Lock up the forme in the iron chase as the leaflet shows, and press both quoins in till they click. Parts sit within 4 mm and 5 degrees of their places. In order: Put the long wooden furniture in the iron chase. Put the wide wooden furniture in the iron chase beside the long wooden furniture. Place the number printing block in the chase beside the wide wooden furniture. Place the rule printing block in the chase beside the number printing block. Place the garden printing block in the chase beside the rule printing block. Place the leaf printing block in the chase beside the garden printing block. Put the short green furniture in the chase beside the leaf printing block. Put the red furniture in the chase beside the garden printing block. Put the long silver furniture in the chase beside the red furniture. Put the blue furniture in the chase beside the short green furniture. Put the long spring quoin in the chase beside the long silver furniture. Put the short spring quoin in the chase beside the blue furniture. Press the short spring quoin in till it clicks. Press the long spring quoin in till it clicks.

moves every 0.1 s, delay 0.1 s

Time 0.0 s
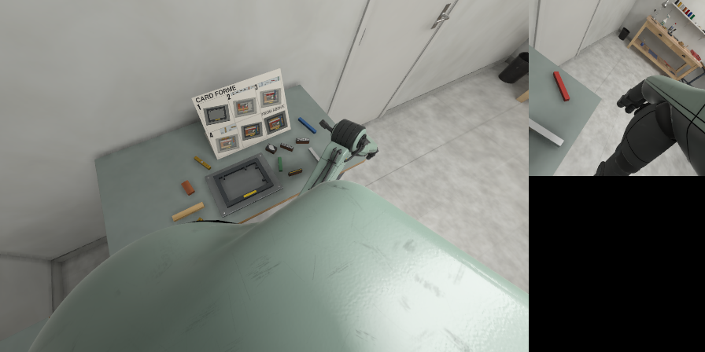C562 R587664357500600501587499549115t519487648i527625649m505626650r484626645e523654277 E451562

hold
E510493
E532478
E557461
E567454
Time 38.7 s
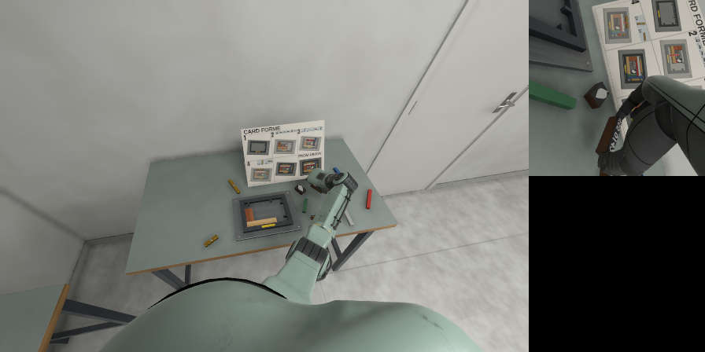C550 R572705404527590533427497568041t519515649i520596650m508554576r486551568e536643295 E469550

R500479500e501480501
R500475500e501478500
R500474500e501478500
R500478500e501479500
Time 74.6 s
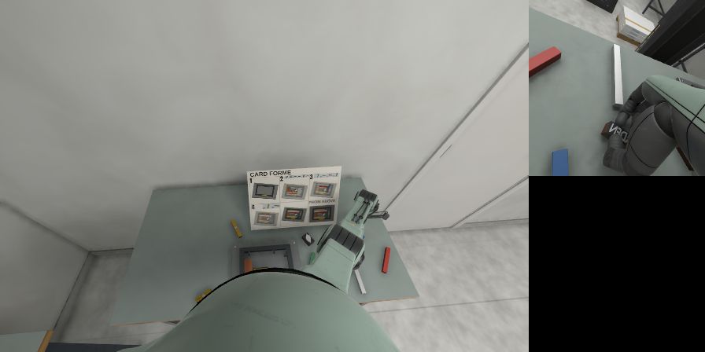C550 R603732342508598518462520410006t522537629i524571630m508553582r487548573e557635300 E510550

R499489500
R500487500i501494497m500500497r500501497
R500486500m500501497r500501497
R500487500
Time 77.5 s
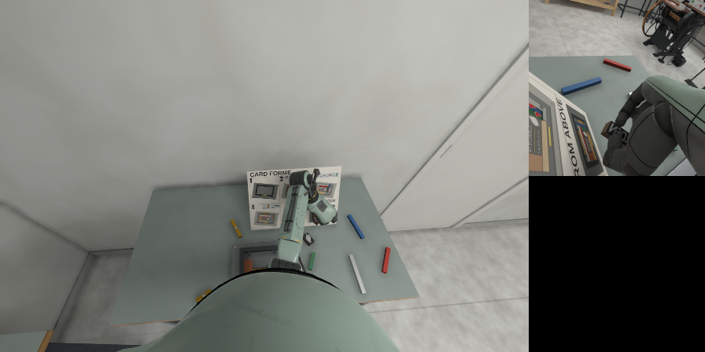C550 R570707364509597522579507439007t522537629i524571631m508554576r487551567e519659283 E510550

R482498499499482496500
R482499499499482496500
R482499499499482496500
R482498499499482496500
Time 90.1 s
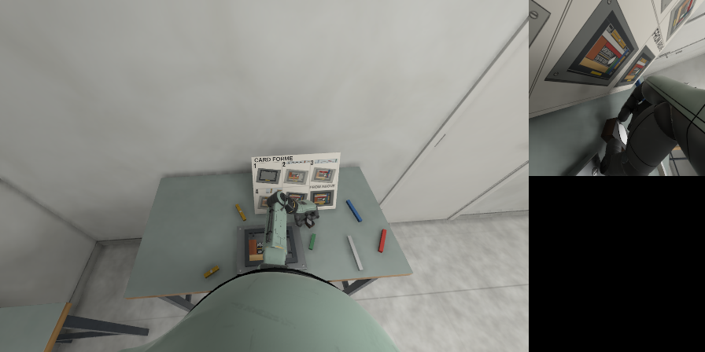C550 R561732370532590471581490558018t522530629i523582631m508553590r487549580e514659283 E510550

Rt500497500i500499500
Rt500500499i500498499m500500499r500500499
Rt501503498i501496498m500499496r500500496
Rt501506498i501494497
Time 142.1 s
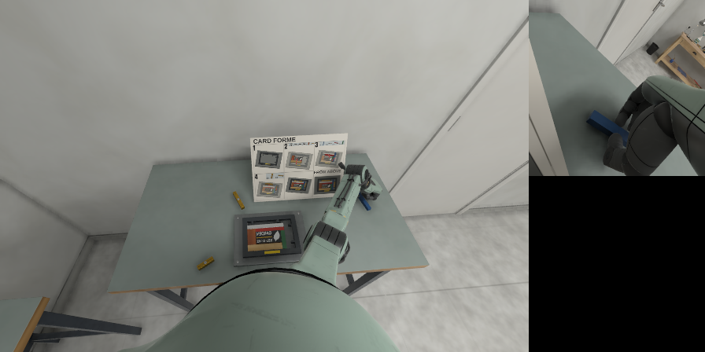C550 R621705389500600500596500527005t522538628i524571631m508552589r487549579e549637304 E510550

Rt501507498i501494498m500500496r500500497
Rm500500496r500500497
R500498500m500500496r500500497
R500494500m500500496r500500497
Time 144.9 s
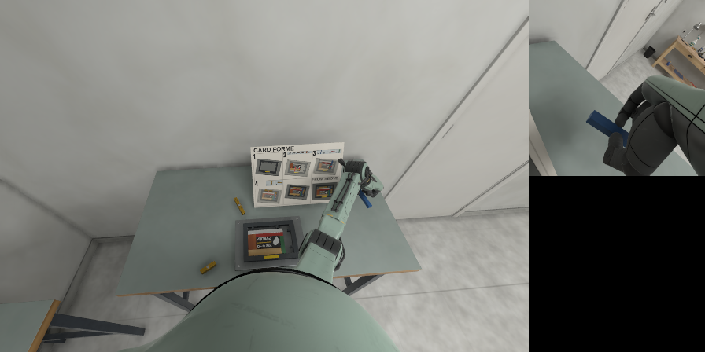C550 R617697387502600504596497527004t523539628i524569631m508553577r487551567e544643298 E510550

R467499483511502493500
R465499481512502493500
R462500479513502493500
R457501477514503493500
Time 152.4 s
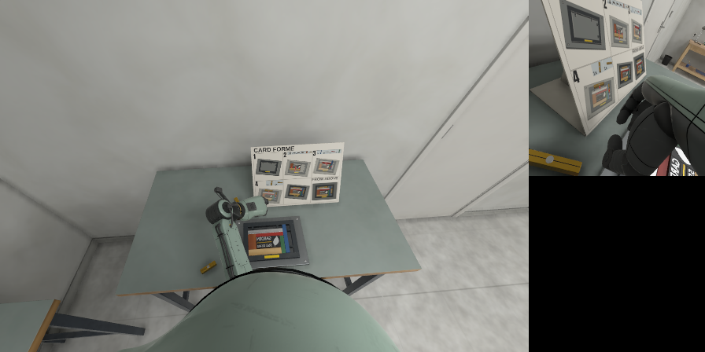C550 R492701371498596526592492538011t522535628i523578630m508553589r487549580e500664265 E510550

R479502519483495496500
R481503516483496496500
R482503516483497495500
R483504515483497495500
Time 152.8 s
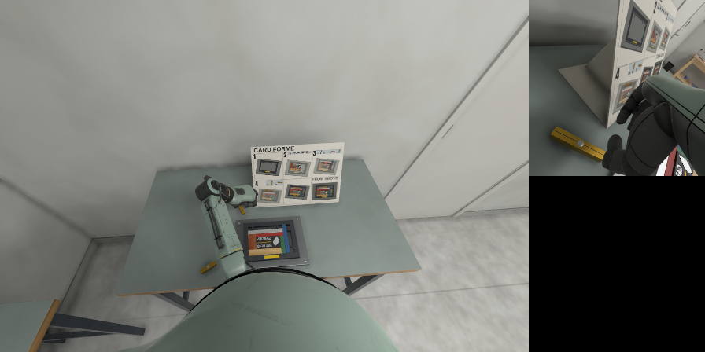C550 R483702378504600501589496546011t522535628i523578630m508553589r487549580e490656284 E510550

R484505514485498495500
R488508511488498496500
R492510507492498498500
R496509503495499499500
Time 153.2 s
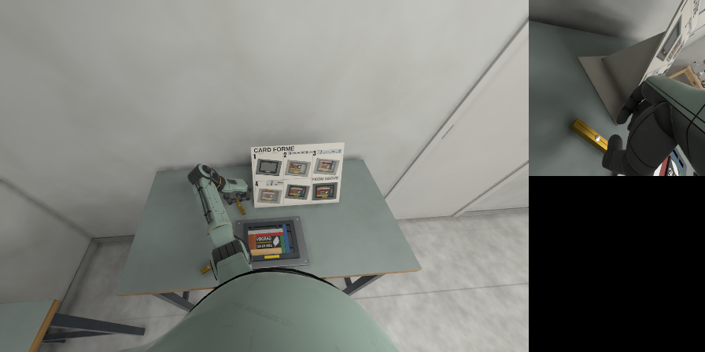C550 R477706382512597480587499549011t522535628i523578630m508553589r487549580e483646298 E510550

R499504501
hold
hold
hold
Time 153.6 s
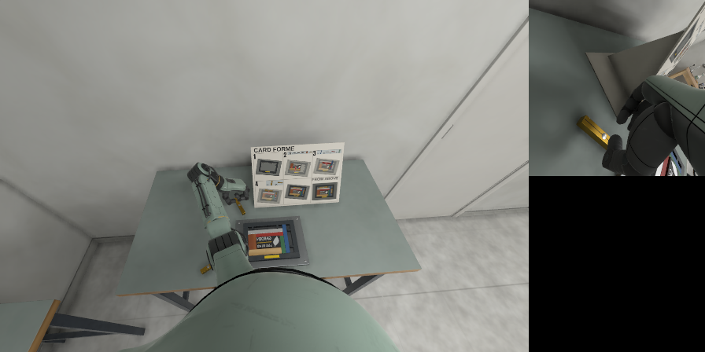C550 R476707383513596477587500550011t522535628i523578630m508553589r487549580e482645300 E510550

R500509500
R500517501
R500518501
R500516501501500500500
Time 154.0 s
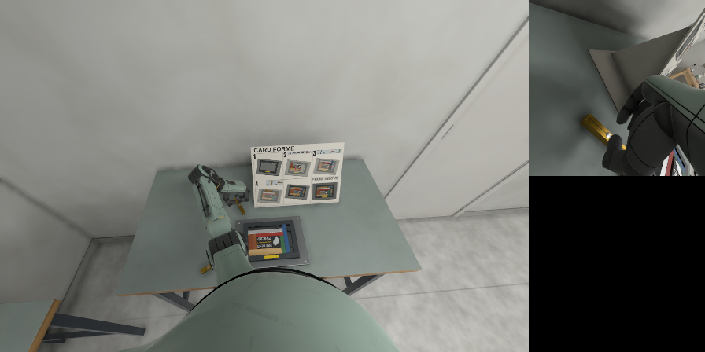C550 R476712383513596477587500550011t522535628i523578630m508553589r487549580e482644301 E510550

R500514500
R500510500
R500505500
hold
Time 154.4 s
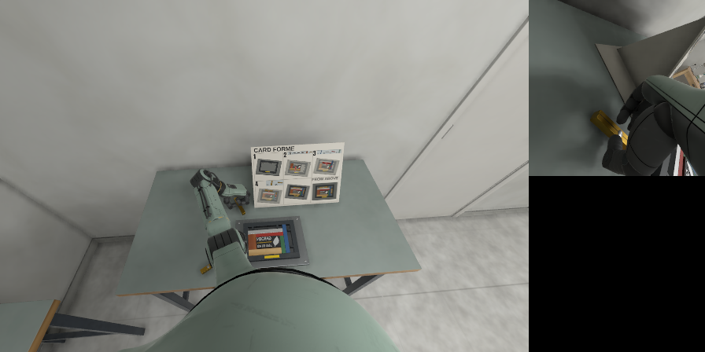C550 R477717383513597478587500549011t522535628i523578630m508553589r487549580e481643301 E510550

hold
Rt500501500i500498500
Rt500504500i501495500
hold
Ri501495500
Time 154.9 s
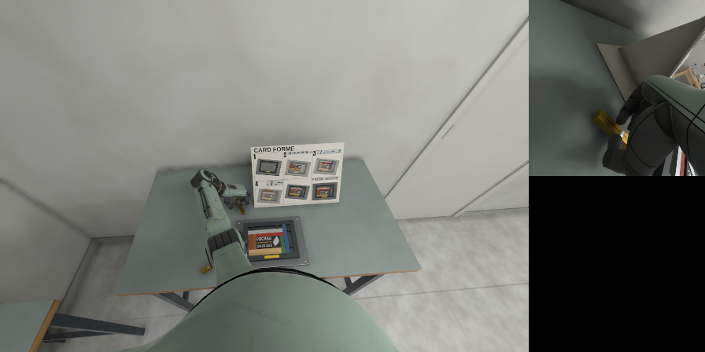C550 R476718383513597478587500550007t522537628i524575631m508553589r487549580e481643301 E510550

Rt500502500i500495500
Rt500497500i500495500
Rt500498500i500499499
Rt501502498i501497497m500500498r500500498
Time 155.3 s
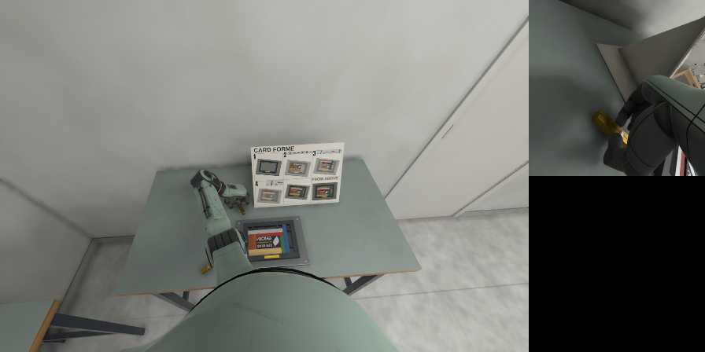C550 R476717383513597478587500550005t522538628i524570631m508553589r487549580e481643301 E510550

Rt501507497i501494496m500499496r500500496
R500496500t501508497
R500492500t500508497i501492497m500500496r500500496
R500489500m500500496r500500497
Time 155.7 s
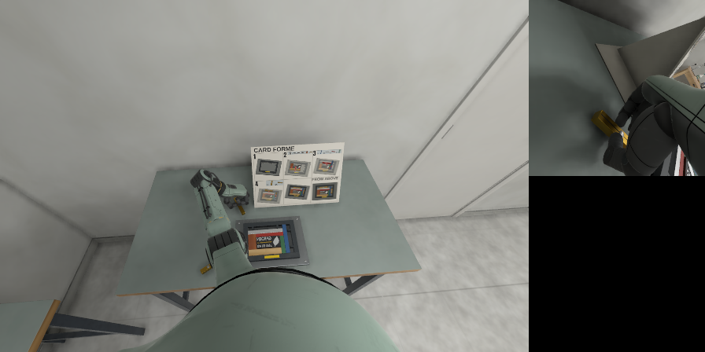C550 R477717383513597478587500550003t523539628i524570630m508552586r487549576e482644301 E510550

R500486500t500508497m500500496r500500497
R500485500t501509497i502491496m500500496r500500497
R500486499m500500496r500501497
R500492499
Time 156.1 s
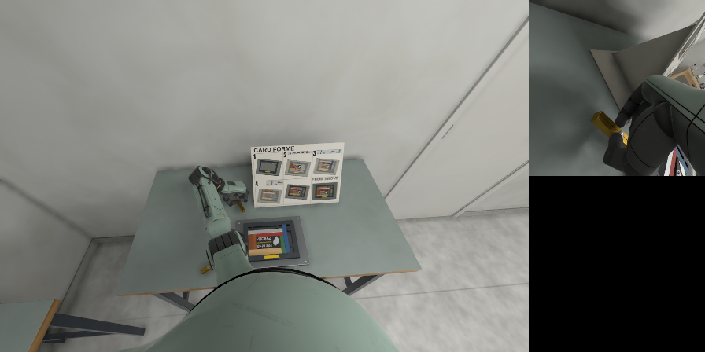C550 R476711383513597478587500550003t522539628i525569631m508552581r487549572e482644300 E510550

R500497500m500500497r500501497
hold
Rm500501498r500501497
R500498500
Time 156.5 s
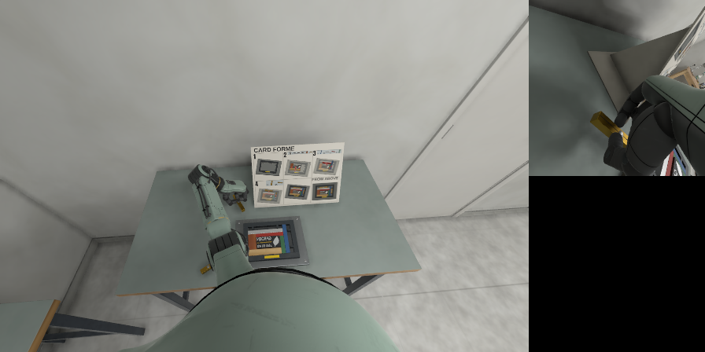C550 R476710383513597478587500550003t523539629i525569631m508553577r487550569e482645299 E510550

R501492499502498501500
R503485497505496502500
R506485493508494503500
R507487490511493503500
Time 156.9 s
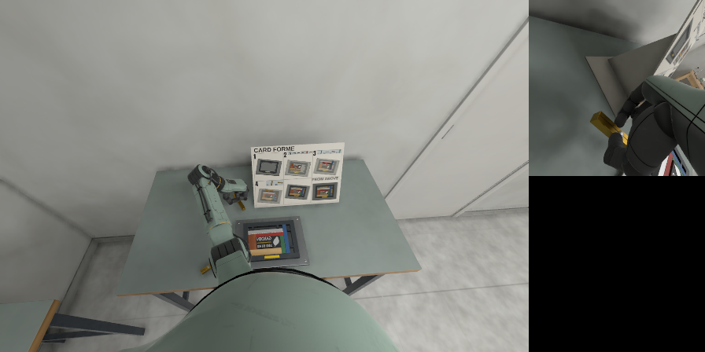C550 R477705382512598484585499553003t523539629i525569631m508553577r487551567e484648296 E510550

R509488489512492503500
R510488488513490503500
R511489487513488503500
R511490486512488503500
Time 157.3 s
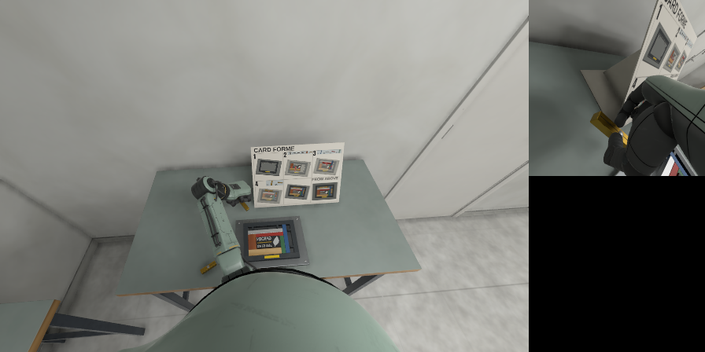C550 R482700378507600506575491566003t523539629i525569631m508553577r487551567e495661274 E510550

R513491485512487502500
R514493485511486500500
R514494484509485499500
R515494484508484498500
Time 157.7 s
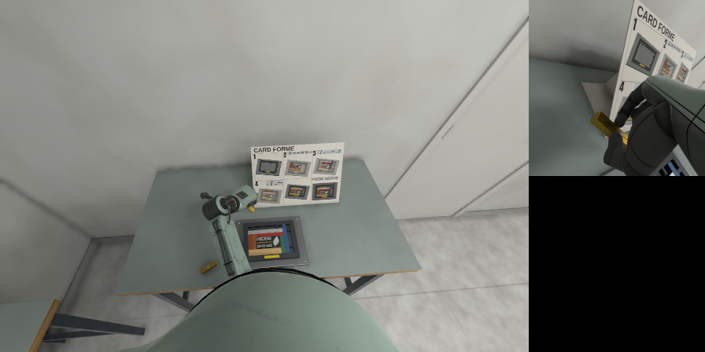C550 R486696373503598521562482577003t523539629i525569631m508553577r487551567e502666260 E510550

R516495483505483497500
R516497482502483495500
R516498483499484493500
R516500484497485493500
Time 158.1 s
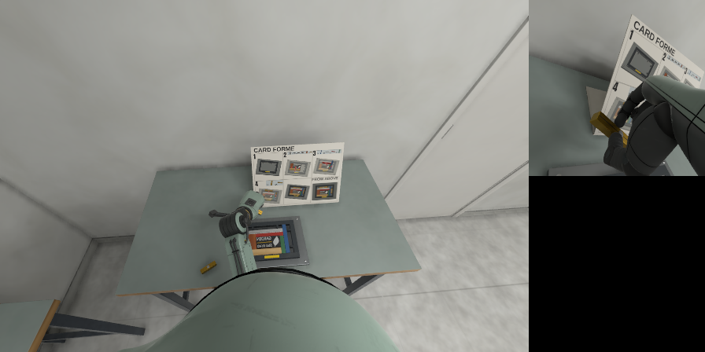C550 R493695365502596527539474589003t523539629i525569631m508553577r487551567e510668243 E510550

R515502485495486493500
R514505485492486492500
R514507486490487492500
R514510487489488492500
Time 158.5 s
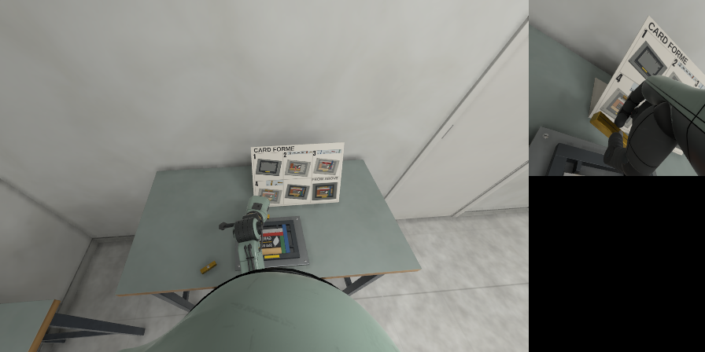C550 R500696358508598519515480597003t523539629i525569631m508553577r487551567e512667236 E510550

R512514489489489493500
R510517491489490494500
R507518493491492496500
R504517497494495497500
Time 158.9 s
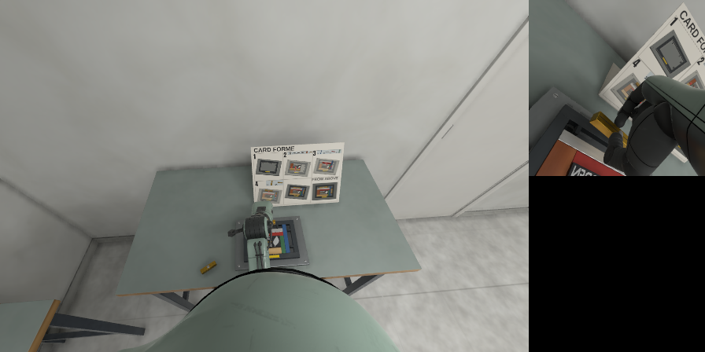C550 R506703353516599505498495600003t523539629i525569631m508553577r487551567e511667237 E510550

R502513499497497498500
hold
hold
hold
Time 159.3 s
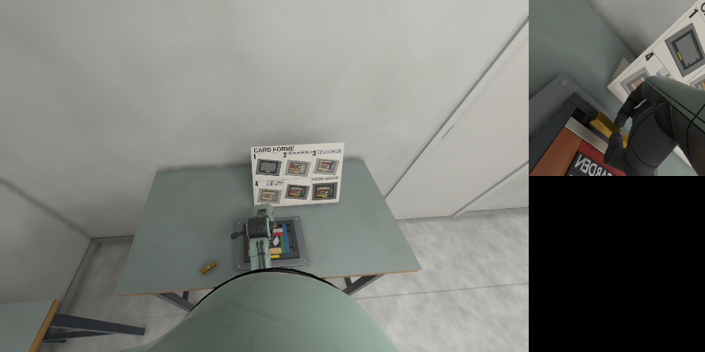C550 R507707353518598502494499600003t523539629i525569631m508553577r487551567e511667238 E510550

hold
R500502500499500501500
R501505499499500502500
R501507499500500502500
R500508499
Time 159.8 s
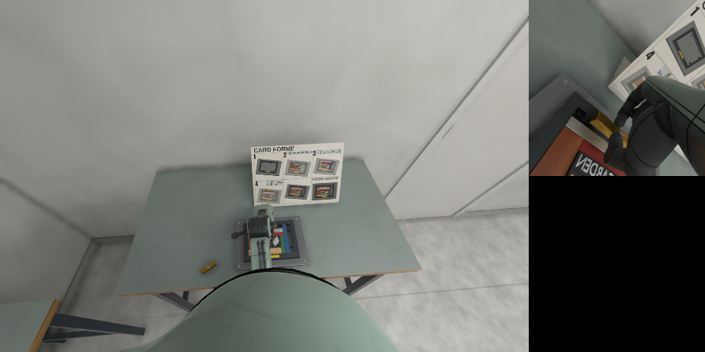C550 R507709352517599501494500600003t523539629i525569631m508553577r487551567e511667238 E510550

R501505500
R503501501
R502500501
R501502500
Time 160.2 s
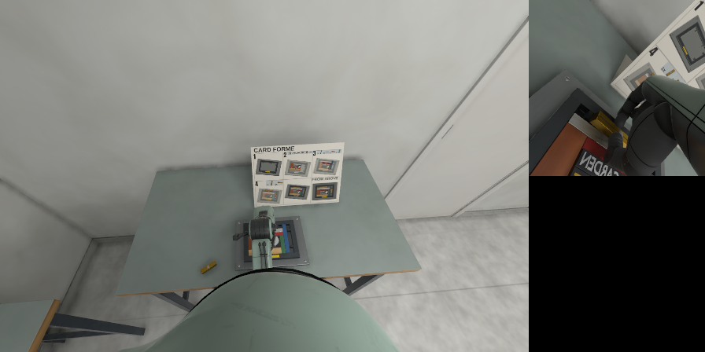C550 R507711352516599501494500600003t523539629i525569631m508553577r487551567e511667237 E510550

R500503499
R499503499
hold
hold
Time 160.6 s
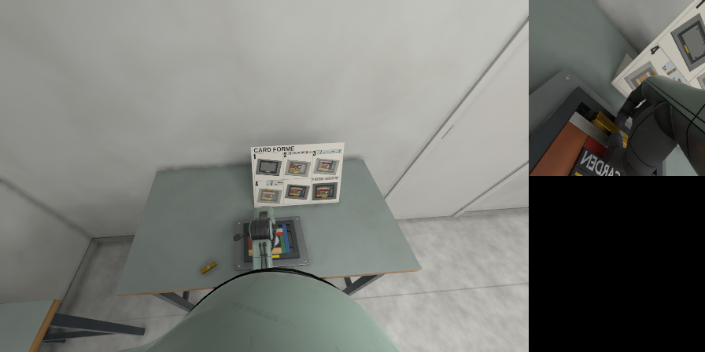C550 R507712352516599501494500600003t523539629i525569631m508553577r487551567e511667237 E510550

hold
R500500500t501505498i501495497r500501500
Rt500500499i500499500r500500499
Rt500499500i500501500r500499500
Rr500499500
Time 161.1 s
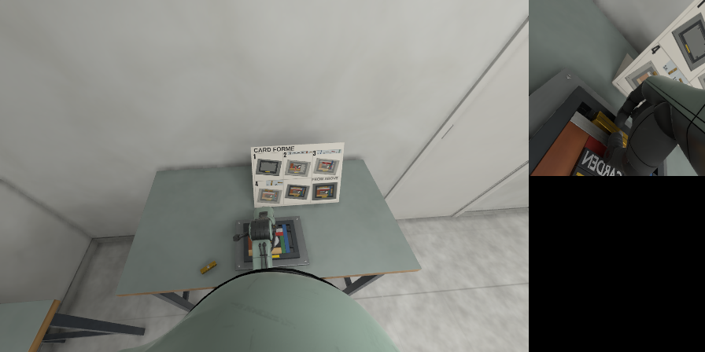C550 R507713352516599501494500600003t523539629i525569631m508553577r487551567e511667237 E510550

Rt500498500i500503500m500500501r500499502
Rt500495500i499507500m500499506r500499506
Ri499508500m500498509r500499506
Rm500499509r500499507
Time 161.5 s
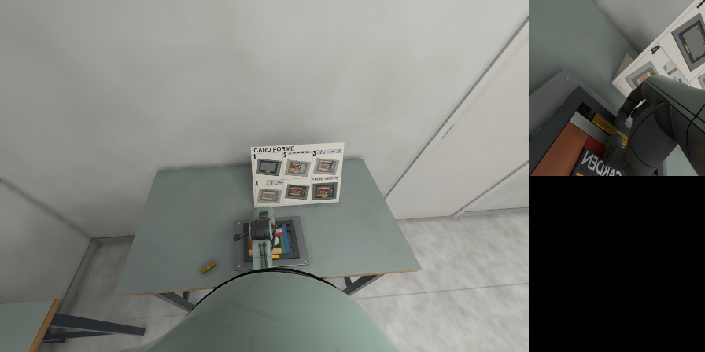C550 R507713352516599501494500600007t523537628i525572631m508553578r487550569e511667237 E510550

Rt500500501i499503500m500500507r500499507
Rt500501500
hold
Rm500501501
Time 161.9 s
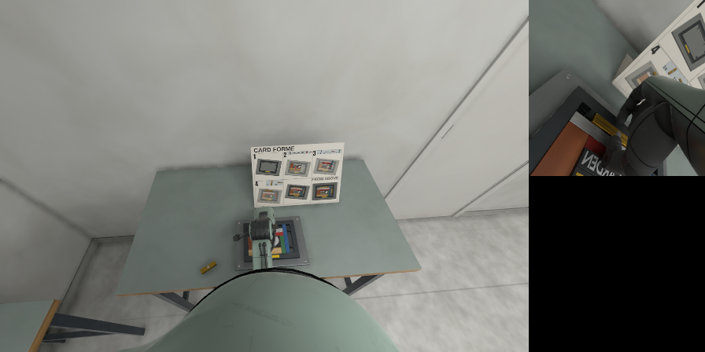C550 R507713352516599501494500600012t523535629i524578631m508552588r487548578e511667237 E510550

R500494500r500500501
R500486500
R493481498499498499500
R481481494499496498500
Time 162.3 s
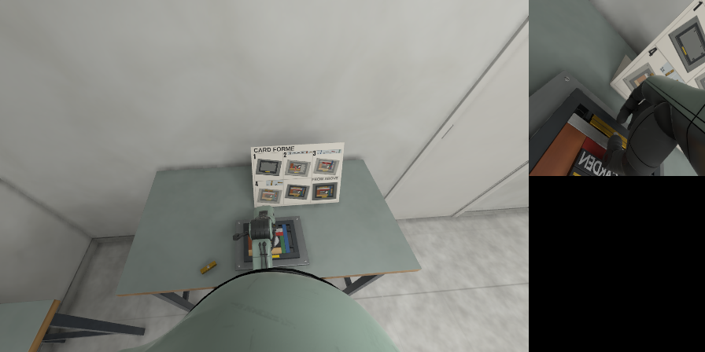C550 R507710352516599501494500600012t523535628i523578631m508553589r487548579e511667237 E510550

R468486489499494497500
R458493484498491496500
R454498480498490496500
R453500476499490496500
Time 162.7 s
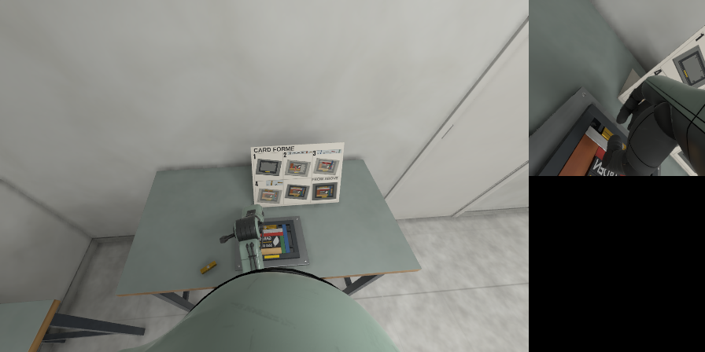C550 R495704348521598502484502599012t523535628i523578631m508553589r487548580e512667237 E510550

R455501473500489495500
R457501471500489495500
R459500470500489496500
R461501468501489496500
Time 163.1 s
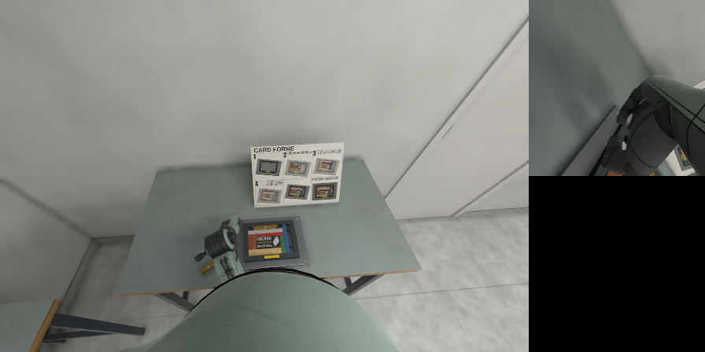C550 R473703335529595507467503594012t523535628i523578631m508553589r487548580e516667233 E510550

R464502466502488496500
R467502465502488496500
R470503464503489497500
R473503465503490497500
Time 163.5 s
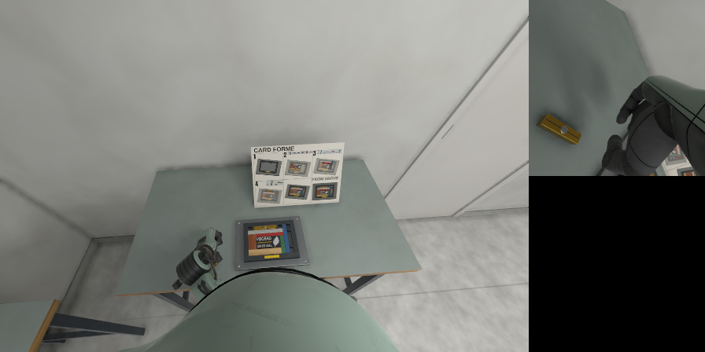C550 R458704320534593516452502587012t523535628i523578631m508553589r487548580e522666233 E510550

R478504471503491498500
R487509481501494499500
R494511491500497500500
R498507497
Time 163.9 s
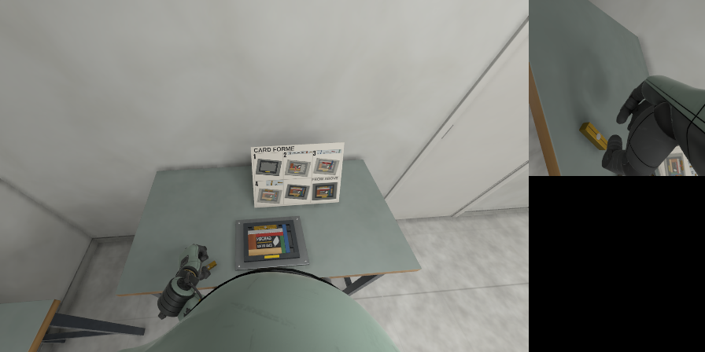C550 R450705310535591524443500582012t523535628i523578631m508553589r487548580e526666234 E510550

hold
hold
R500508501
R500516501500499500500
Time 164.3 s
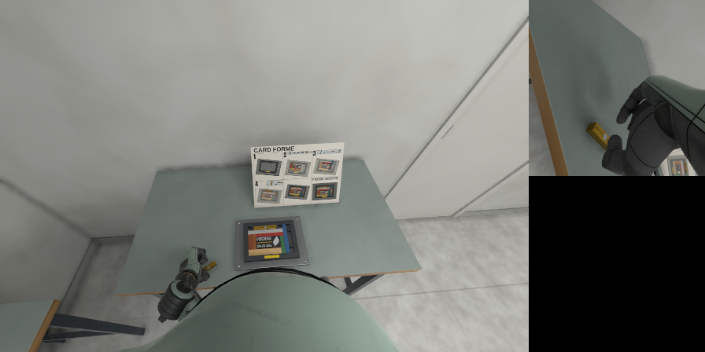C550 R450708309534591524442500581012t523535628i523578631m508553589r487548580e526666233 E510550

R500518501
R500516501
R500514500
R500510499
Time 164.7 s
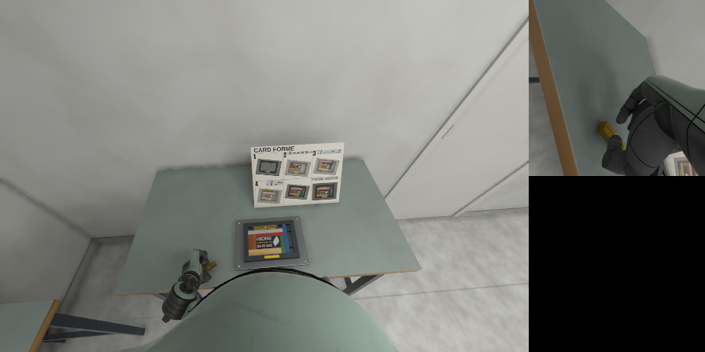C550 R450714309534591524441500581012t523535628i523578631m508553589r487548580e527666233 E510550

R500505499
hold
hold
hold
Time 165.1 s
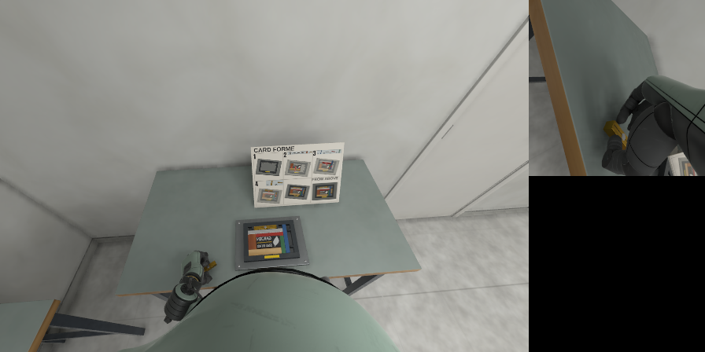C550 R450717309534591524441500581012t523535628i523578631m508553589r487548580e527666233 E510550

Rt499503500i500496499
Rt500504500i501495499
Rt500504500i501495500
Ri500495500
Ri500496500
Rt500501500i500495500
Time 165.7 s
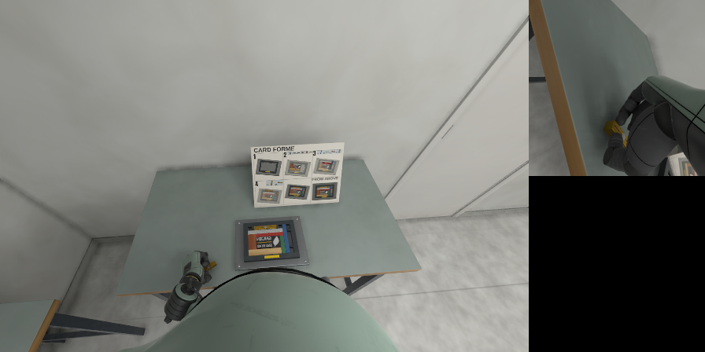C550 R450717309534591524441500581005t522539628i524572631m508553589r487548580e527666233 E510550

Rt500498499i500499499
Rt500501498i500497498m500500498r500501498
Rt501504498i501496497m500500496r500500496
Rt501505498
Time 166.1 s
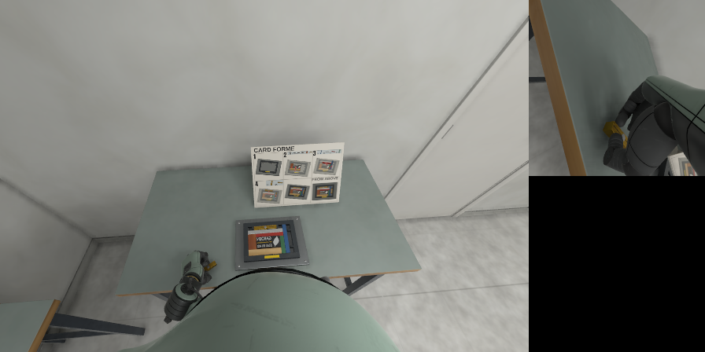C550 R450717309534591524441500581005t522538628i524571630m508553589r487548579e527666233 E510550

Rt501506498i501495498m500500496r500500496
Ri501494498m500500496r500500497
R500498500m500500496r500500497
R500495500m500500496r500500497
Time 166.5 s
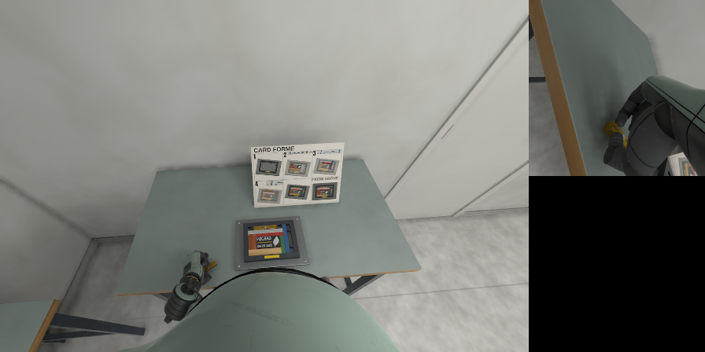C550 R450717309534591524441500581003t522539628i524570630m508553583r487548574e527666233 E510550

R500491501t501507498m500500496r500501497
R500487501i501494497r500501497
R500485500m500500497r500501497
R500486500
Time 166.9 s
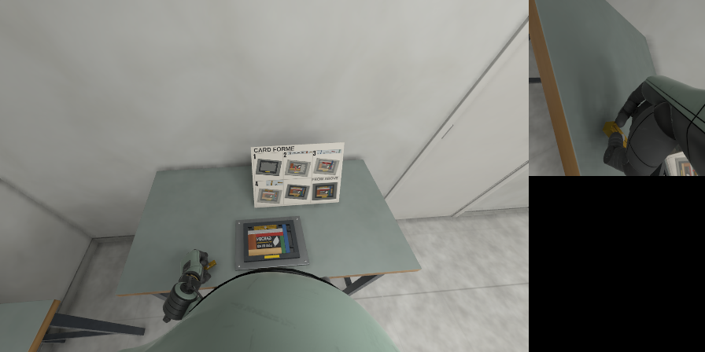C550 R450713309534591524441500581003t523539628i524570630m508553579r487549571e527666233 E510550

R500489500t500507497m500501497r500501498
hold
hold
Rr499502499
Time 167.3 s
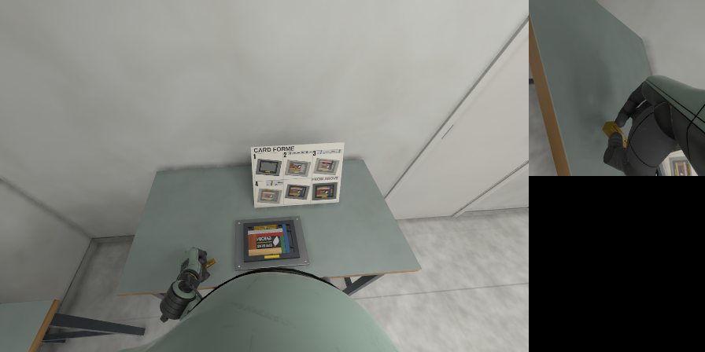C550 R450709309534591524441500581004t523539629i524570630m508554576r487550568e527666233 E510550

hold
R501495503
R504488508500499500500
R508485517500496500500
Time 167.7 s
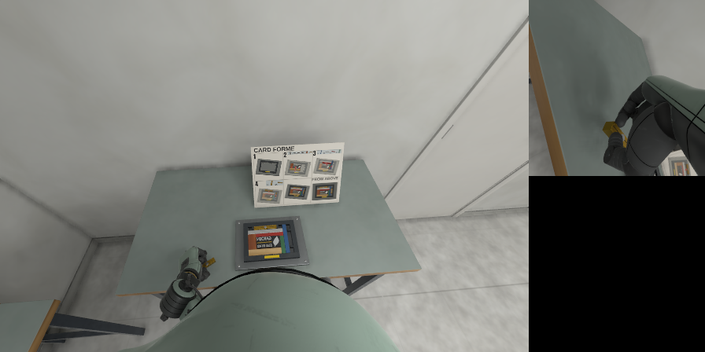C550 R450708310534591525441500581004t523539629i524570630m508554575r486552567e527666233 E510550

R513485528500493500500
R517486534500492500500
R520487534500491500500
R521489532500490500500
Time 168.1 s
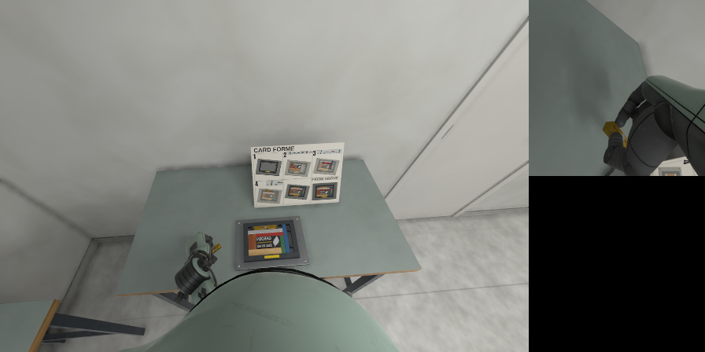C550 R456702323531591527433501574004t523539629i524570630m508554575r486552567e523666230 E510550

R522490530500490500500
R524491528500490500500
R525492526500489500500
R527493524500489500500
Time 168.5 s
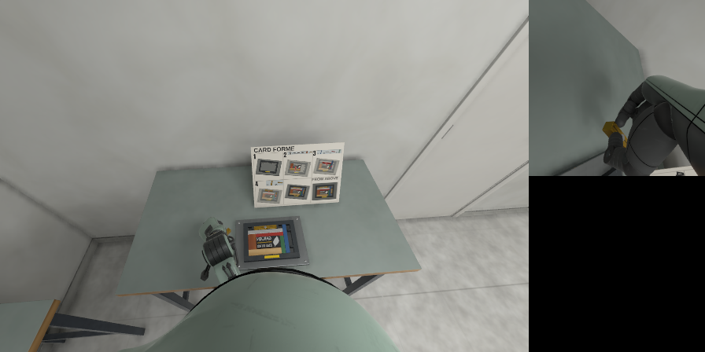C550 R467697338525592531421501561004t523539629i524570630m508554575r486552567e516667231 E510550

R530494521500489500500
R532494519500489500500
R534495518500488499500
R538496516500488499500
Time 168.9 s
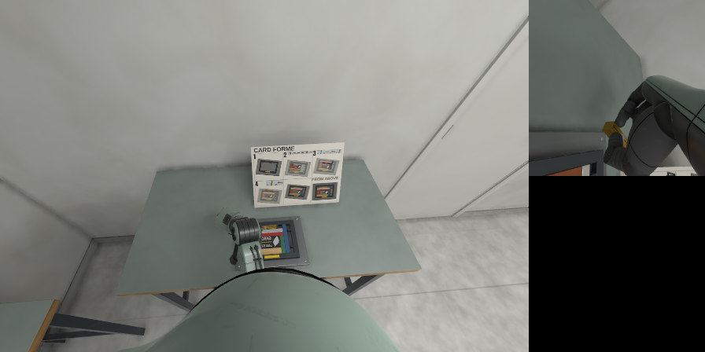C550 R479695346519592535412501548004t523539629i524570630m508554575r486552567e512667234 E510550

R541498513499487499500
R544499509498486499500
R547501505498486499500
R549503499499486499500
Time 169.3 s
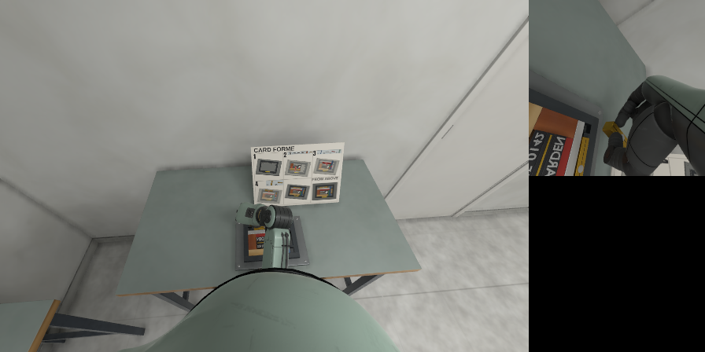C550 R497694351512592537404501528004t523539629i524570630m508554575r486552567e511668244 E510550

R551506492499485499500
R552509485498485498500
R550512478498486498500
R544515475498488498500
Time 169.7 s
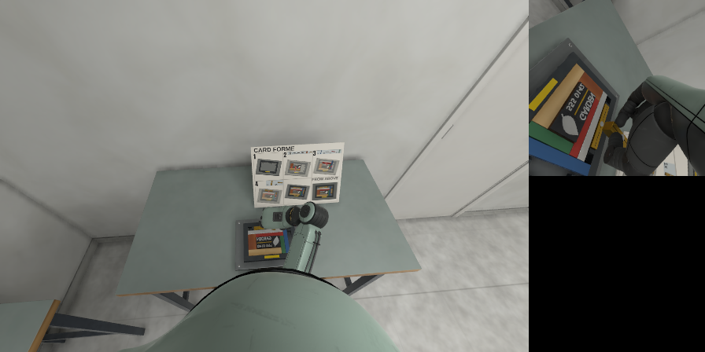C550 R522698345503592539400502503004t523539629i524570630m508554575r486552567e516667253 E510550

R536517476497491498500
R525518481497494498500
R513518489498496499500
R504514495
